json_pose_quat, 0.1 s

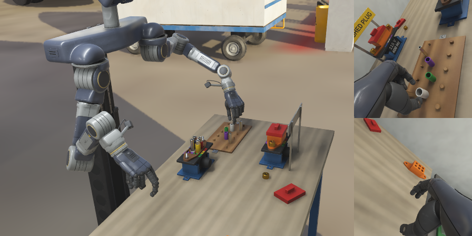R 383 -392 1007, 0 0 -100, 100 1 0, 69, tips 15 5 125, 24 88 126, 6 89 126, -10 40 66, -21 39 60. L 385 375 917, 0 0 -100, -72 70 0, 18, tips 15 -24 124, 15 -70 126, 7 -43 74, -10 -40 66, -21 -39 59. Base. Camera 992 -1176 1668, -47 79 -40, 87 48 -7
{"right": {"position": [0.383, -0.392, 1.007], "rotation": [0.000, -0.702, -0.712, 0.001], "gripper": 0.069, "thumb": [0.015, 0.005, 0.125], "index": [0.024, 0.088, 0.126], "middle": [0.006, 0.089, 0.126], "ring": [-0.010, 0.040, 0.066], "little": [-0.021, 0.039, 0.060]}, "left": {"position": [0.385, 0.375, 0.917], "rotation": [0.002, -0.390, 0.921, -0.001], "gripper": 0.018, "thumb": [0.015, -0.024, 0.124], "index": [0.015, -0.070, 0.126], "middle": [0.007, -0.043, 0.074], "ring": [-0.010, -0.040, 0.066], "little": [-0.021, -0.039, 0.059]}, "base": [0.000, 0.000, 0.000]}

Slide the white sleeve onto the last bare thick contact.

{"right": {"index": [0.024, 0.089, 0.126], "little": [-0.022, 0.039, 0.060]}, "left": {"position": [0.385, 0.374, 0.911], "thumb": [0.015, -0.023, 0.125], "little": [-0.021, -0.039, 0.060]}}
